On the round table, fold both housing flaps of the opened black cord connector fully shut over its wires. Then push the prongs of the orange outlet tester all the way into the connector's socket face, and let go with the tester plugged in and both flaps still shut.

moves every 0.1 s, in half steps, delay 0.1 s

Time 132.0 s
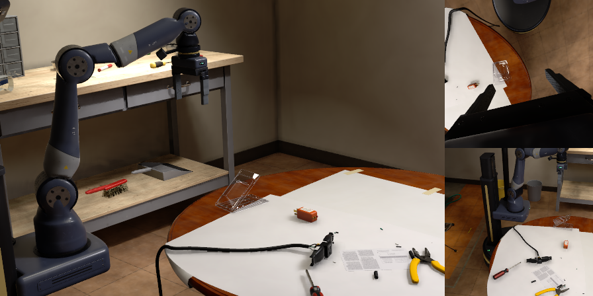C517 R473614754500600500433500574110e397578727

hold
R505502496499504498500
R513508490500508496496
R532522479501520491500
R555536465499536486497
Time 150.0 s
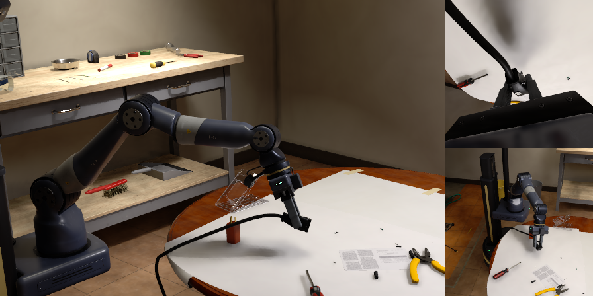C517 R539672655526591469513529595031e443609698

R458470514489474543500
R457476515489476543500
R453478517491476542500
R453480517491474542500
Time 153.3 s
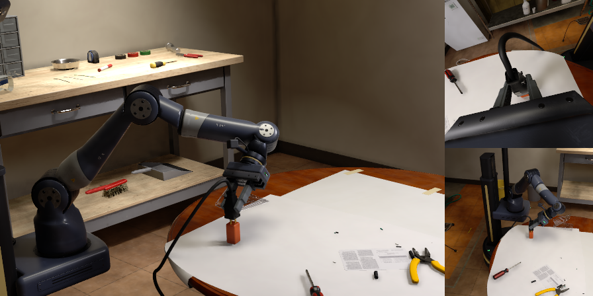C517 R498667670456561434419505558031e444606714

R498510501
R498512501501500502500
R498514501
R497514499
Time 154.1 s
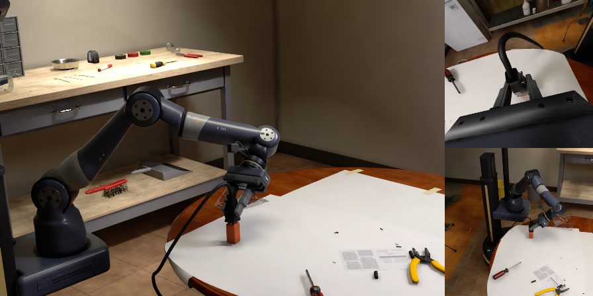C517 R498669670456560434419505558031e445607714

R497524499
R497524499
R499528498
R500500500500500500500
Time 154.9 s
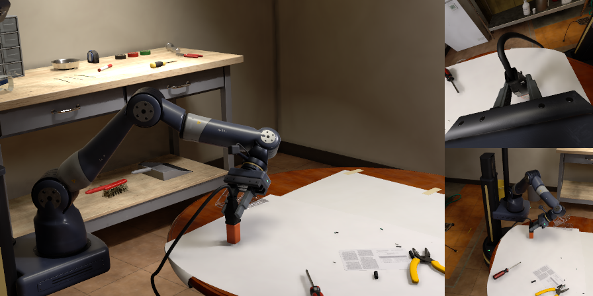C517 R499671670456560434419505558031e445607715

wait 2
R497498499504502499500
R497492499505502496500
R497484499508508493500
R499474498512514487500
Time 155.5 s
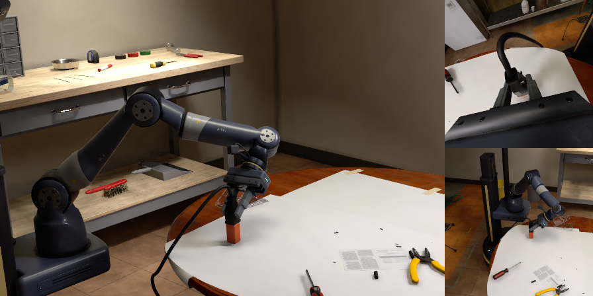C517 R498670670456563436420505560031e444606713

R503474497520524479500
R505478496524534473500
R510482494526540468500
R515486494525542466500
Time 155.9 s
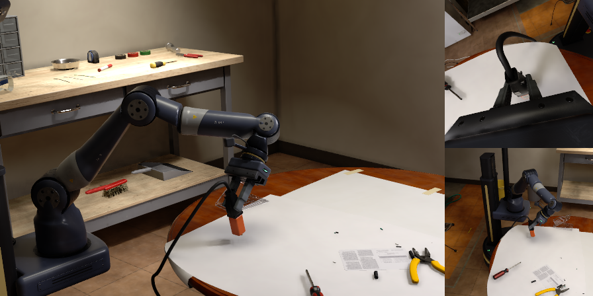C517 R500665669457579457436507576031e442605707

R519494493521544466500
R522500491518546465500
R529506491514546464500
R532510489511546463500
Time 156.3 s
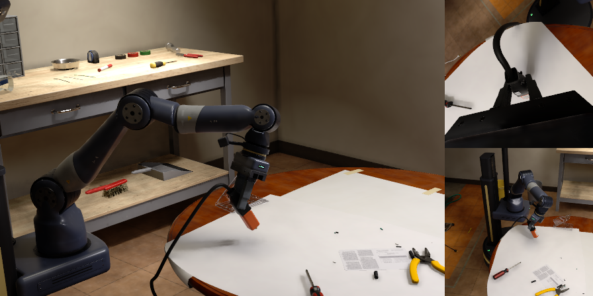C517 R504664667470594483467506594031e441605700

R536512488509548462500
R538512487508548460500
R547518483505544457500
R558526477500540457500
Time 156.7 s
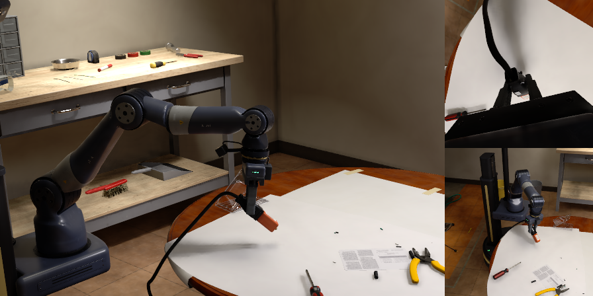C517 R513668664495600496504504600031e437603696

R571534472495540455500
R579538466492538452500
R580538468489534455500
R577538467487530458500
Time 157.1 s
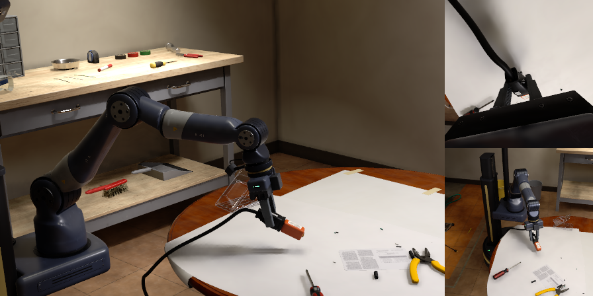C517 R529676658527596490535500594031e437603695

R572536471487526467500
R569534473487522473500
R559530476489518478500
R548526481491514482500
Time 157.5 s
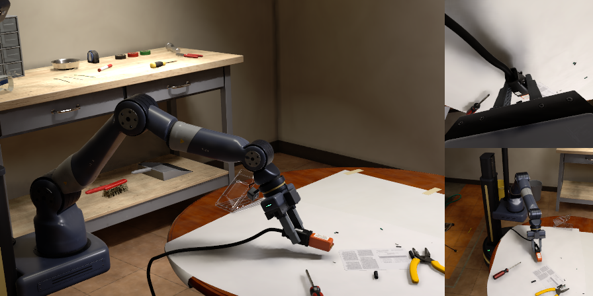C517 R545684652544586475552498586031e443610694

R535522486493508488500
R522518491496504495500
R511508496
R506504498497502499500
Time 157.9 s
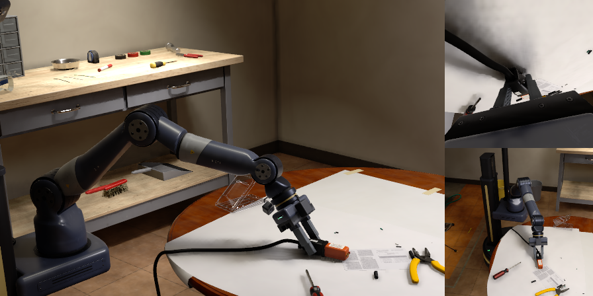C517 R552688649549582469557497582031e447616694

R502504499
hold
hold
R498498501
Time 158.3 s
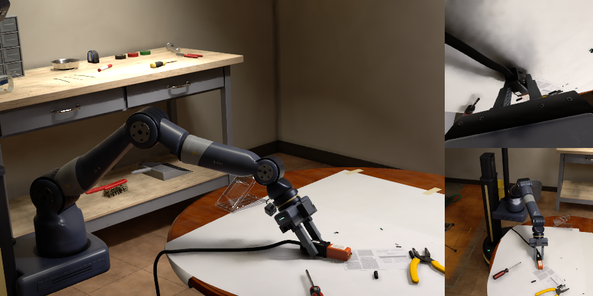C517 R552688648549581468557498582031e447616694

hold
hold
R500498500
R500498500500500500510
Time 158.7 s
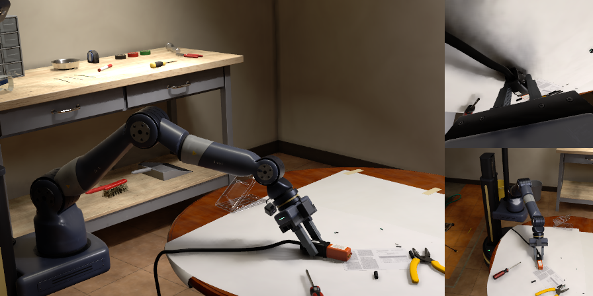C517 R552688648548582469557498582031e447616694

R500498500500500500507
hold
R498500501
R498500501499500498508
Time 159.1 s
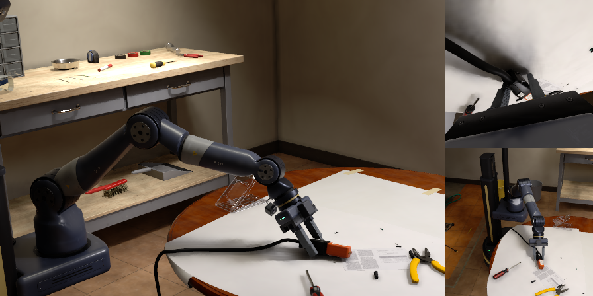C517 R552688648548582469557498582038e447616694

R498498501
hold
hold
R498498501500500500516
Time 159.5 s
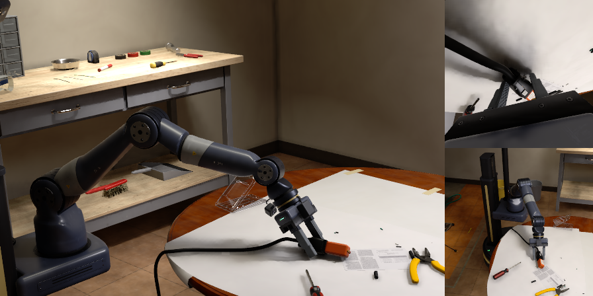C517 R552689648549581468557498582046e447616694

R496496501
R495492504502500499517
R493480505
R490470506500500500514
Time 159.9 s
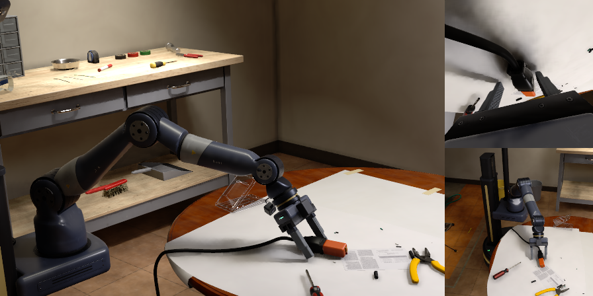C517 R552687649549582469557497582072e446615694

R486458508
R485448510500500500516
R485432510
R485420510500500500513
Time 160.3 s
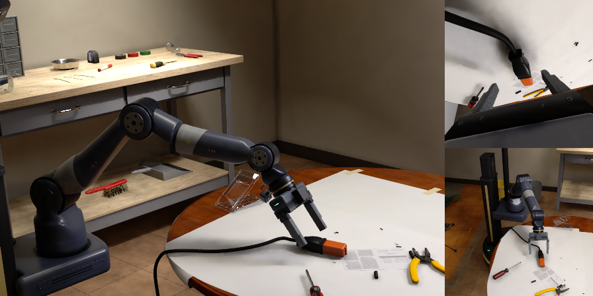C517 R549675651549582469557497582097e442608696

R486418508
R488424507500500500504
R491448506
R494470502
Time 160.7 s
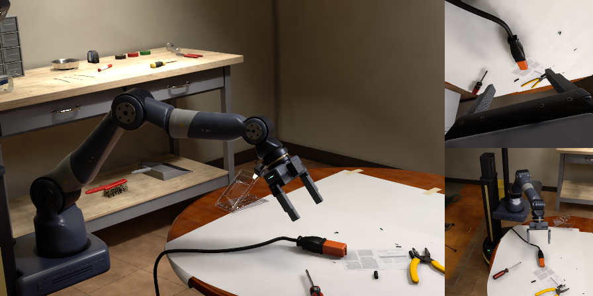C517 R546660652549581469557497582110e438603698

R498488501
hold
hold
hold
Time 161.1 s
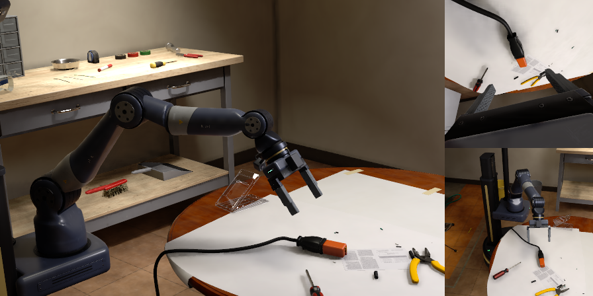C517 R546659652549582469557497582110e438603698

hold
hold
hold
hold
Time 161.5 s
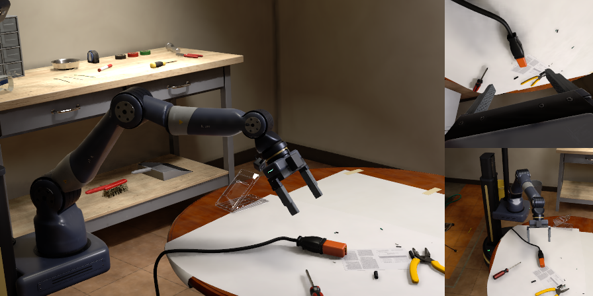C517 R546659652549582469557497582110e438603698

hold
hold
hold
hold
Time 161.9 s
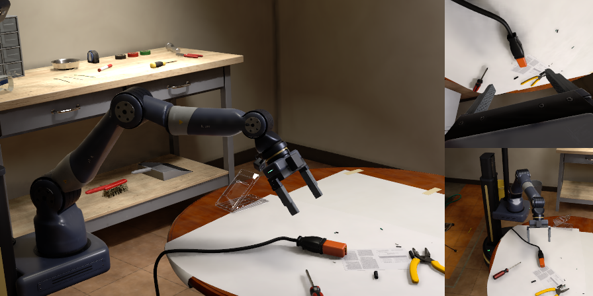C517 R546659652549582469557497582110e438603698

done
